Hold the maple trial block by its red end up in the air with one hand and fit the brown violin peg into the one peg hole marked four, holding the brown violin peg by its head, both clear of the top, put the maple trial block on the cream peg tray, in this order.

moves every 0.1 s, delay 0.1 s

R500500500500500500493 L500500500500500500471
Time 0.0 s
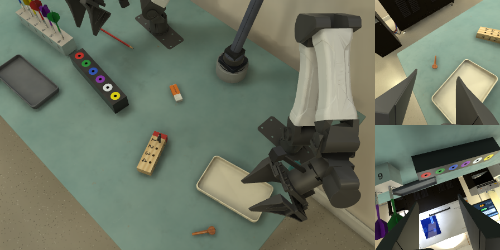C561 R422686430461561431577481439075 L532686307426560470498542591075

R498499495499499501500 L498497497498502499500
R496498487498499502500 L496493491496505497500
R497497478499497502500 L495491487490510494500
R503497471500496501500 L495492487485516491500
R510499466501495499500 L494495488480522488500
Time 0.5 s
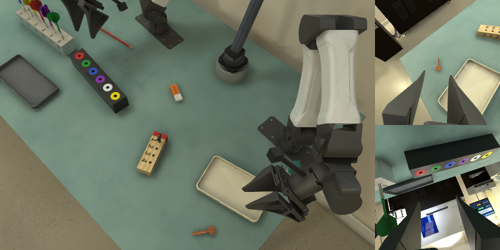C561 R422686423463560429580482443068 L530684303427562472511551585046

R515501463501494499500 L494498489477526485500
R519502462502494499500 L494501490475529484500
R523502462502495498500 L494503490474532484500
R526501463503496498500 L493506490474533485500
R528501463503496498500 L492508491474533486500
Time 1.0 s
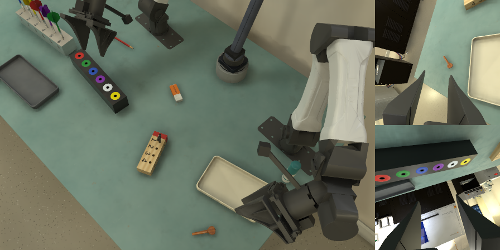C561 R431687407471563428584481450068 L527683298431569479554569548046

R530502462503495498500 L492510491474533486500
R532503462503495498500 L493510492474534486500
R535504460504496499500 L493511492474535487500
R539505457505496499500 L494513492475535487500
R540506455505496500500 L494515493475535488500
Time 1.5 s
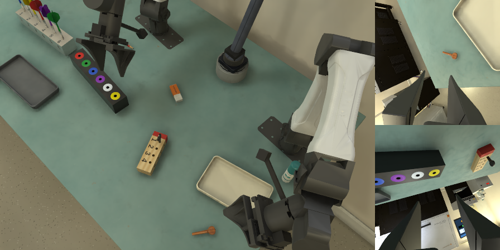C561 R447688390479568430588481456068 L523688294437576485577561481046

R539507455506495500500 L493516495476535488500
R538509455507495501500 L492517495476536489500
R538512457508495503500 L492517494476536489500
R538516461509495504500 L493518494477536490500
R537518464510495505500 L494517494478535491500
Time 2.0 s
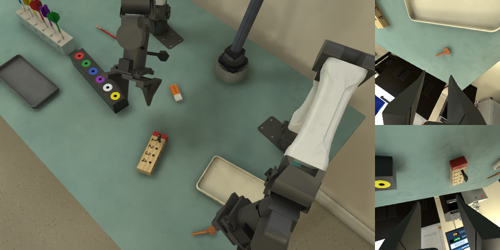C561 R465692369483575436592488462068 L520695292444582489556528422046

R532519468510495504500 L494520494480531492500
R525520473509497503500 L493523494484526493500
R517519480509498502500 L493523495489517495500
R510517486508500501500 L494520497494509498500
R504512492506500501500 L496514498
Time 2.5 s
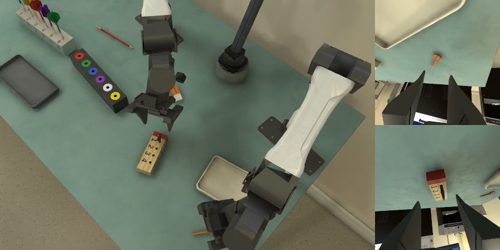C561 R478701356483583447594498467068 L517705290449586490520501402046

hold
hold
hold
R499507502501501500490 L499506502495505499490
R498514502501502500500 L498510504490510499500
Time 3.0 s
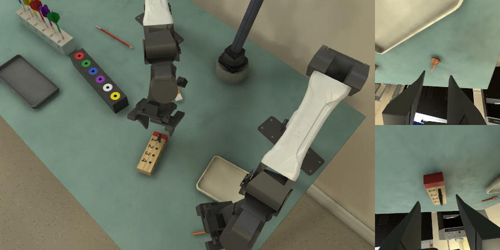C561 R479703354482584449594500467067 L516707290449586490518500402046

R498520502501502500500 L497514504487513499500
R498522500 L496516501488511499500
R498521497 L496517500492507499500
R498519495500501500500 L496514499
R498515495 L497509499
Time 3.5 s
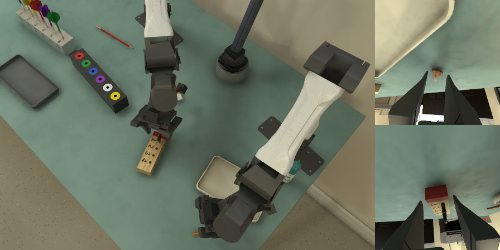C561 R478712354482585451594500465058 L515715291449585486503485401036

R498512497
R499507498
hold
hold
hold
R500501498500500500488 L499503498499501500491
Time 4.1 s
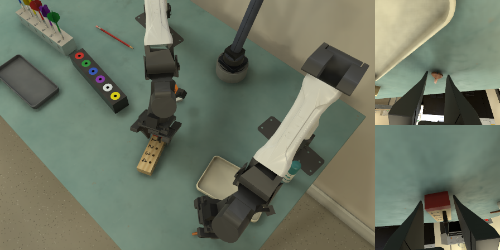C561 R477715353482585451594500465058 L514716291449585486503485401036

R501501498500500500484 L498503498
R501501498 L498504495
R500502499500500500496 L499505495
R500502498
R500503498500500500490 L499505495497500500473
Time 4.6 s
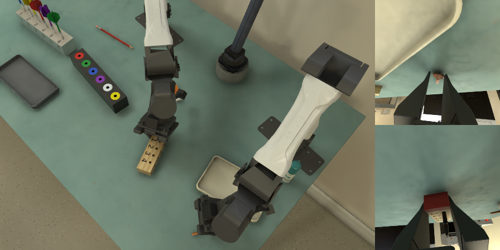C561 R478716353482585451594500465040 L514716292448585487502486401027

R500503499500501500490
R500503499500500500490
hold
hold
L504505497
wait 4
R501493497 L505496499
